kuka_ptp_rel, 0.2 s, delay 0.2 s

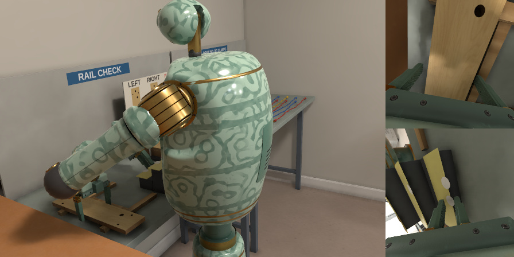R joints 61 40 -79 67 153 -136 4, 369 -275 62, -71 19 -68, 66 -17 -74, 20. L joints 61 20 -83 91 91 -103 86, 424 62 30, 0 0 -100, -27 -96 0, 110. Torso joints 409. Base. Camera -264 942 623, 31 -90 -29, -95 -31 -6

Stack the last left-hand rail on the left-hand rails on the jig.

R: PTP_REL {A1 0.42, A2 0.60, A3 -0.26, A4 1.14, A5 0.65, A6 -0.06, A7 0.71}
